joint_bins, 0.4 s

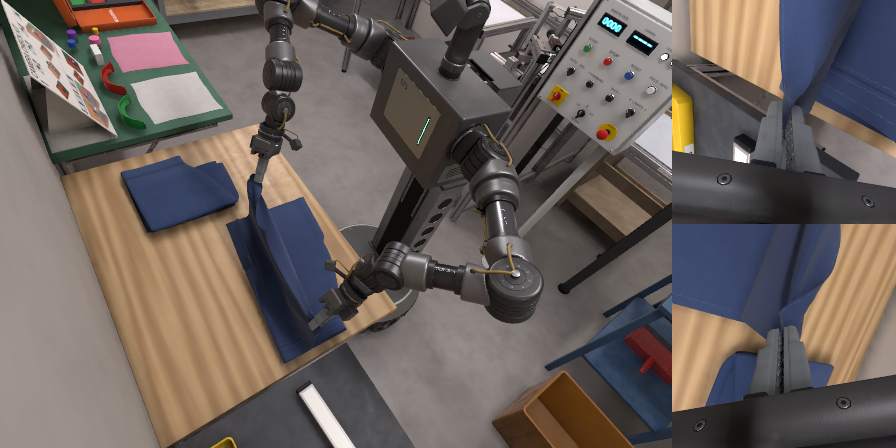R joints 113 17 -119 109 -41 -8 -134, 568 -38 202, 36 36 -86, 61 60 51, 3. L joints 100 60 -120 117 -45 -39 -129, 571 398 120, 64 7 -76, -76 -8 -64, 6. Torso joints 730. Base. Camera 841 692 1048, -39 -48 -79, -89 43 18

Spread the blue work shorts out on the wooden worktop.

133 120 132 82 125 164 108 0 132 121 134 109 125 143 123 16 128 128 128 128
